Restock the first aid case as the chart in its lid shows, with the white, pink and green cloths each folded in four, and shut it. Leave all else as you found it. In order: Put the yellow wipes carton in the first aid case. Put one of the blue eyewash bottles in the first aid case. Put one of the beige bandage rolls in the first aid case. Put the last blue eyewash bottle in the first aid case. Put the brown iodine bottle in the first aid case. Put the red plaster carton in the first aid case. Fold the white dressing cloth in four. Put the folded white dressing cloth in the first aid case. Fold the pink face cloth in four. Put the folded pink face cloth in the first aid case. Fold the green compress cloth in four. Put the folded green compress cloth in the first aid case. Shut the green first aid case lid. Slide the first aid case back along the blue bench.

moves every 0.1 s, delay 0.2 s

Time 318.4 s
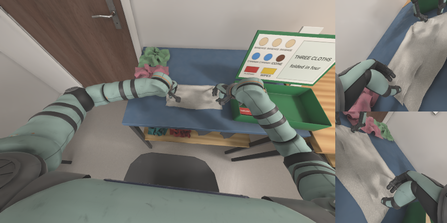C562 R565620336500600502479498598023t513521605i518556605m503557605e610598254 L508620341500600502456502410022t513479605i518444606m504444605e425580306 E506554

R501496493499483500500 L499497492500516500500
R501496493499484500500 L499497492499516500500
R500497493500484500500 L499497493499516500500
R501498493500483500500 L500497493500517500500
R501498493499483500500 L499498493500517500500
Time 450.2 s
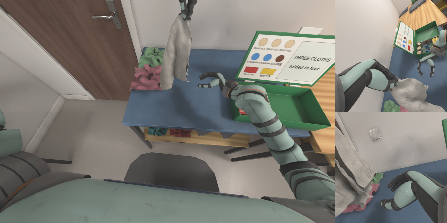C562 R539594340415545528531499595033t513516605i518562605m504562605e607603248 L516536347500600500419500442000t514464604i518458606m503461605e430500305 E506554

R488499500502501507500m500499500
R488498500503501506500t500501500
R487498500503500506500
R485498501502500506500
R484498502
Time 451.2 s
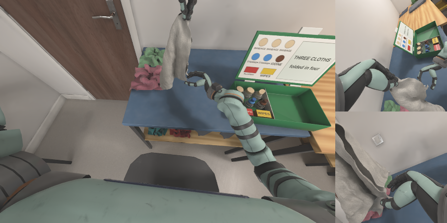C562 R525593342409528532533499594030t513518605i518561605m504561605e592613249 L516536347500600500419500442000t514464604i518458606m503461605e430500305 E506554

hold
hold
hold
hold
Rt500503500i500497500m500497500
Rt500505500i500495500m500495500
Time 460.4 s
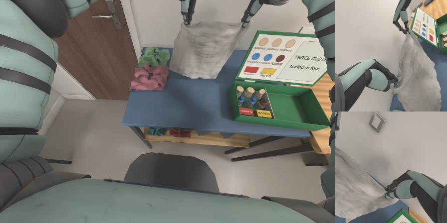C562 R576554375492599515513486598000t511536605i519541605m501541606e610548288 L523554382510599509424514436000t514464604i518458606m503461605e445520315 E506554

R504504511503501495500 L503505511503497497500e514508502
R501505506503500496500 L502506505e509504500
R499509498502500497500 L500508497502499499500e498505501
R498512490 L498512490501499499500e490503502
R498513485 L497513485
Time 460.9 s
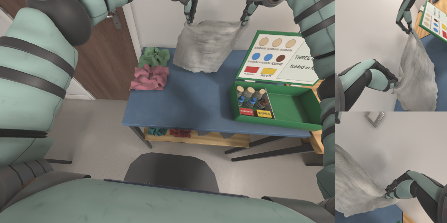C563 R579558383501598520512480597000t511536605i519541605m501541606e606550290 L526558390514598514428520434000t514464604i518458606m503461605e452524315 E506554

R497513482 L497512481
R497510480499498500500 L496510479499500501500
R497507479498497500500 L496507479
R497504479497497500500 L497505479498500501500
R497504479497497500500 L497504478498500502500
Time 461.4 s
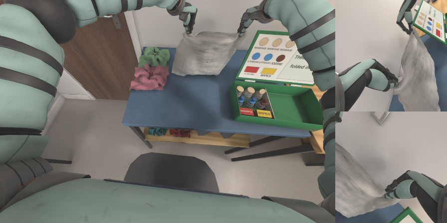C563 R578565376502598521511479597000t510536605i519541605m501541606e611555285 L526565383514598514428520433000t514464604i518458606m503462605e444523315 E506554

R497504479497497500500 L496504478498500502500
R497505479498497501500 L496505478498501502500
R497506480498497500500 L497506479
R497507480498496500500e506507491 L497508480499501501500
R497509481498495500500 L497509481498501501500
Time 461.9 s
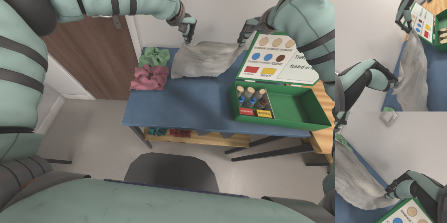C563 R577569365501599517506483598000t510536605i519541605m501541606e618556279 L524569371512599511428516433000t514464604i518458606m503461605e438518314 E506554

R497509483498495500500 L497509482498501502500e499497498
R498505489 L497505489
hold
R499498499499500500500
hold
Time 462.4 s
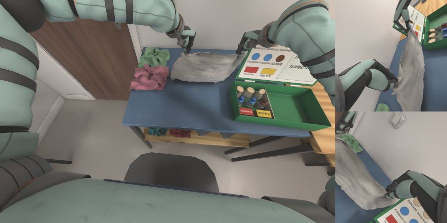C562 R576574356500599514498486599000t510536605i519541605m501541607e621559273 L523574363509599509426513434000t514464604i518458606m503461605e436516313 E506554

hold
hold
hold
hold
R498504492499498500500 L498503491499500500500
R498509484498496500500 L497509484499500501500
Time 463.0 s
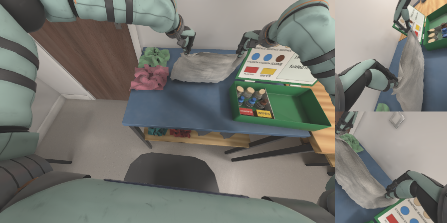C562 R576574356500599513498487599000t510536605i519541605m501541607e621559273 L523574363509599509426513434000t514464604i518458606m503461605e436516313 E506554

R498510481499496499500 L497511481499501501500
R498511481499496499500 L498511481499501501500
R497511482498495500500 L497512482499501502500
R497511483498495500500 L497512483499501502500
R497512484498495500500 L497512483
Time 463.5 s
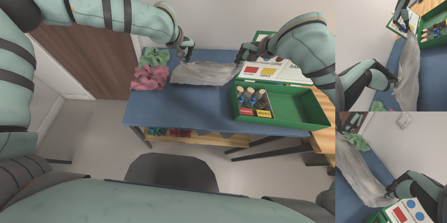C562 R575580348499599511492489599000t510536605i519541605m501541607e625561268 L522580355508599507425510434000t514464604i518458606m503461605e434516313 E506554

R497512483498495500500 L497511483499500501500
R497512483498495499500 L497512483498500501500
R498512483499495499500 L497513482
R498512484499495500500 L496513483499500501500
R497512484498495500500 L497512484
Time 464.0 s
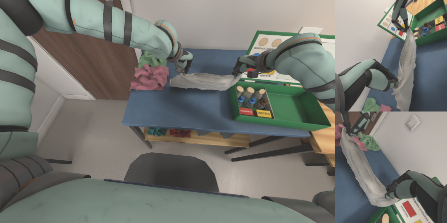C562 R574587339499600508482492598000t510536605i519541605m501542607e628563261 L521587346505600505425507435000t514464604i518458606m503461605e433518313 E506554

R497513484498495499500 L497513484499500501500
R497513484499495499500 L497514484e501506502
R498513484499495500500 L497514484499500501500
R498514485498495500500 L497514484
R498514485498495499500e501509490 L497513484499500501500
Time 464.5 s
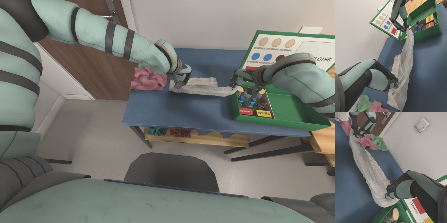C562 R572595330499600505473494596000t510536605i519541605m501542607e630565254 L520595337504600504425505435000t514464604i518458606m503461605e433521314 E506554

R497514485499495499500 L497514485
R497514485499495500500 L497515485499500501500
R498514486499496500500 L497515485
R498515486499496499500 L498515486499500501500
R498515486499496499500 L497515486
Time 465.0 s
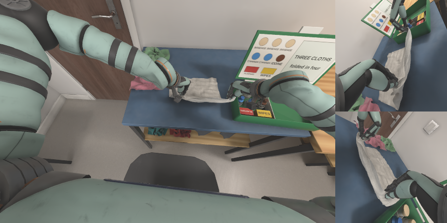C562 R572604322498600503464497593000t510536605i519541605m501542607e632569247 L519604329502600502425503434000t514464604i518457606m503461605e433527316 E506554

R498515487499496499500 L497515486499500501500
R497515487499495499500 L497515487
R498516487499495500500 L497516487500500501500
R498516487499496500500 L498516487
R498516487499496499500 L498516487
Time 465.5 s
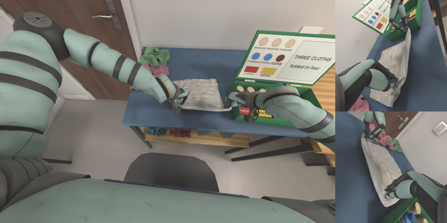C562 R571613316499600501456499590000t510536605i519541605m501542607e632572241 L518613322501600501425501434000t514464604i518457606m503461605e434534317 E506554

R498515487500496499500 L497516488e503513501
R499513489500497500500 L497513489e503511500
R499511491500497500500 L498511491
R499508494 L498508494
R499505496500499499500 L498505496
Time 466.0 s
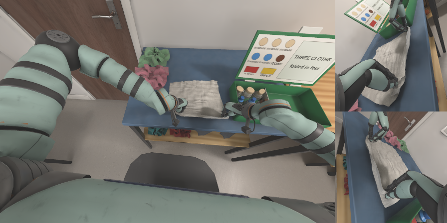C562 R570622309499600500451499587000t510536605i519541605m501542607e632575235 L517622316500600501425501434000t514464604i518457606m503461605e435543318 E506554

L498502498
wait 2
R500499499
Ri497484492 Lt502476488
Rt504516494i498492496m502496496 Lt501485493i498512495m501501498
Rt503497499i500509501m502509499 Lt500503499i500494500m500487501
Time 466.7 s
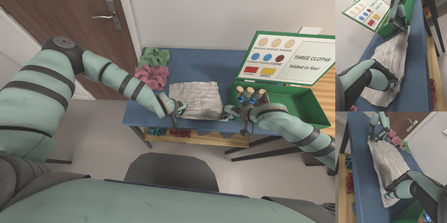C562 R570624308500600501449499586000t510536605i519541605m501542607e631577234 L517625315500600501425501434000t514464604i518457606m503461605e436546318 E506554

Rt503487499i500517500m501518500 Lt499517501i500484500m500483501
Rt502481499i499517500m502517499 Lt500520501i501483500m501480501
Rt501482499i499514499m501513499 Lt500517501i500485499m501486500
Rt500490500i499506500m501505499 Lt500508500i500493499m501493500
Lt500502500i500498500
hold
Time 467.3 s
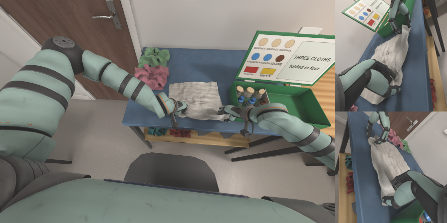C562 R570625308500600500449500586025t513521604i518559605m503559605e631576234 L517625315500600501425501434027t513480605i518441606m503441605e436546318 E506554

Li500501500
hold
L499498499
R499497498 L499497498
R499495498 L499496498
R499493498 L499494498
R499490499 L499490498
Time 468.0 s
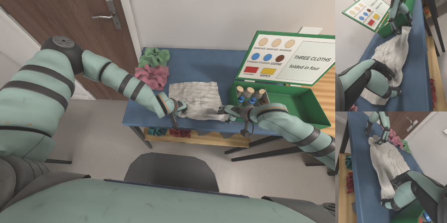C562 R570624308500600500449500586031t513517605i518561606m504561605e631576234 L517624315500600501425501434031t513483605i518440605m504439605e436546318 E506554

R499486499 L499486499
R499482500 L499482500
R499481501 L499481501
R499487500 L499487500
hold
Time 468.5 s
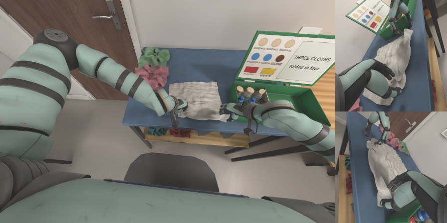C562 R570618308500600501449500586031t513517605i518561606m504561605e633572235 L517619315500600501425501434031t513483605i518440605m504439605e435541318 E506554

hold
hold
R499496503500502500500 L497496502500498500500
R498493507500505500500 L495493505499494500500
R497491510500509500500 L493491508499490500500
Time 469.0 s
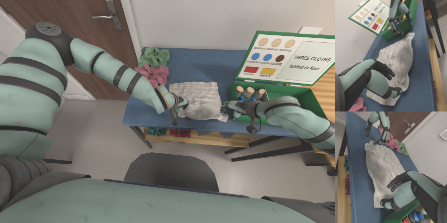C562 R570615308500600500450500586031t513517605i518561606m504561605e633570236 L517616315500600501425501434031t513483605i518440605m504439605e435539318 E506554

R497489512500511500500 L491490510500488500500
R497488514500512500500 L489489511500487500500e497489499
R496488516500513500500 L489488511500486500500
R496489514500512500500 L490489510500487500500
R497490511500509500500 L492490508500489500500
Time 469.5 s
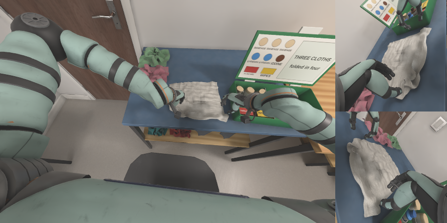C562 R569610315500600500467500594031t513517605i518561606m504561605e632572242 L513610320500600500440500420031t513483605i518440605m504439605e433534317 E506554

R498492508500507500500 L494492505500492500500
R499494505501505500500 L495495503500495501500
L497497501
L499498500500499500500
R499498499
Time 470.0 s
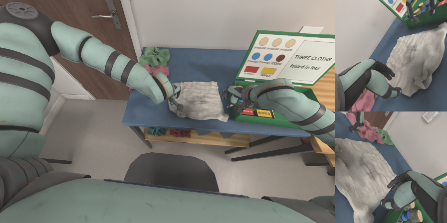C562 R568607320499600500481500598031t513517605i518561606m504561605e629573250 L509607324500600499454499411031t513483605i518440605m504439605e432530316 E506554

hold
R499499500t500501500 Lt500499500
R499500502500502500500 L498499501501497500500
R500501506500504500500i500499500 L497501503501494500500m500501500
R501504509500505500500m500499500 L496504505500490500500i500501500
R502507511500506499500t500501500i500499500m500498500 L496508506500487500500i500499500
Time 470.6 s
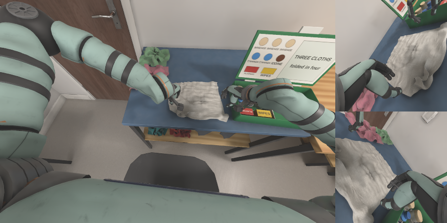C562 R568607321499600500482500598031t513518605i518561606m504561605e629573250 L509607325500600500456500410030t513482605i518440605m504439605e432530316 E506554

R501511512500507499500t500505499i500497499m500499500 L496512506500486500500t500499500i500501500m500501500
R501515512500508500500t500502500i500499500m500499500 L495516506501485500500t500498500i500501500m500501500
R501518511500508500500t500504499i500496499 L495519505501484500500t500495499i500503499m500502499
R500520509500508499500t500499500i500500501m500499500 L496520504500485500500t500499500i500501500m500501500
R500520507500505499500i500501500 L497519503500490500500
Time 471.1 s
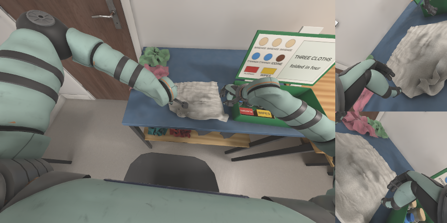C562 R569613328500600500494500600026t513521604i517558605m504560605e625578254 L507613328500600500479500402028t513481605i518440605m504441605e437535317 E506554

R500518505500502500500 L497517502501496500500
R500513502 L498514500501499500500e504510500
R499509501 L498510500
R499505500 L499505499500500500500
hold
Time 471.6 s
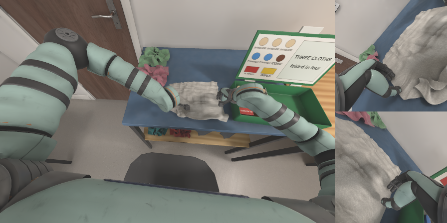C562 R570624331500600499502501600026t513520604i518559605m504559605e621585254 L506624330500600500494500400026t513480605i518441605m504441605e441542318 E506554

L499499499
hold
hold
R499500499 L499499499
R499501499 L499500499
R499502499 L499501499t499500500
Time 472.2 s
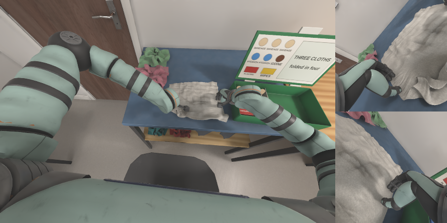C562 R570626332500600499502501600026t513520604i518559605m504559605e621586254 L506626330500600500494500400026t513480605i518441605m504441605e441543318 E506554

Ri500499500
Lt499501500
hold
Lm499499500
Rt500500501i501499501m500501501
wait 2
Rt500499500
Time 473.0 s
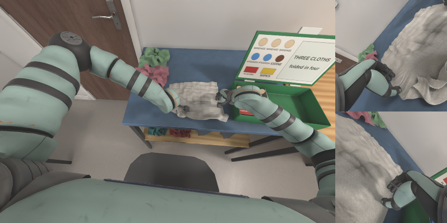C562 R570626332500600500502500600026t513520604i518558605m504558605e621586255 L506626331500600500494500400026t513480604i518441605m503441605e442544319 E506554

L499500500500499500500t499502500
L500497500500497500500
Ri500501499 L501494499499495500500
Rm499501500 L503495500t499500500
L503498500500499500500t500499500m501500500
Ri500501500 L502502500
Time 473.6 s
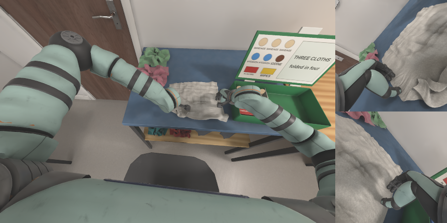C562 R570626332500600500502500600026t513520605i518558606m504558605e621586255 L506625331500600499499499400027t512481604i518441605m503441605e443543318 E506554

L500505499t501499500
Rm500501501
hold
Ri500500501 L500501500
hold
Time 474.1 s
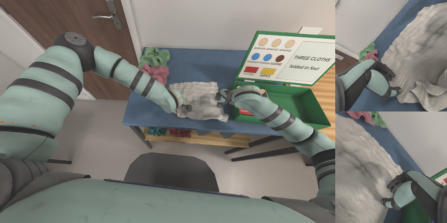C562 R570626332500600499502501600026t512520604i518559605m503559605e621586255 L507626331500600499500499400026t512480604i518441605m504441605e444544319 E506554

Rm501501501
Lm499500501
hold
Li500500501
hold
L499502499
Li500499500
R500502499
Lm500499500
Rm499502500 Li501498500
Ri499501499 Lm500498500
Rt500503500i499496500m500498500 Lt500498500i500502500m500502500
Rt500505500i500495500m500495500 L499501499t500496500i500504500m500504500
hold
